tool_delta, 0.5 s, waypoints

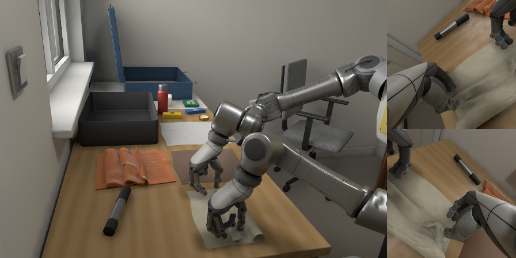R 75 520 848, 26 96 8, -92 28 -26, 26, tips 15 29 134, 26 71 135, 7 72 135, -11 43 71. L 119 520 656, 27 96 4, 95 -27 16, 26, tips 15 -29 134, 25 -71 135, 7 -72 135, -11 -43 72. Base. Camera 551, 2 36 93, 100 -5 0

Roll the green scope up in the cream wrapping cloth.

R499512497491500500499t500500500i500500500m500500500r500500500 L500488497508500500501t500500500i500500500m500500500r500500499 B500500500
